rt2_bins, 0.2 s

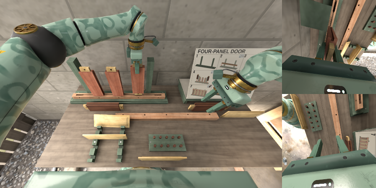R 366 -286 248, 0 28 -96, 100 0 0, 46. L 566 19 280, 1 0 -100, -100 0 -1, 24. Base. Head 0 51. Camera 145 0 600, 62 0 -78, 0 -100 0

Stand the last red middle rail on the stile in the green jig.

0 128 128 128 128 128 128 149 128 128 124 128 128 128 252 128 128 128 128 128
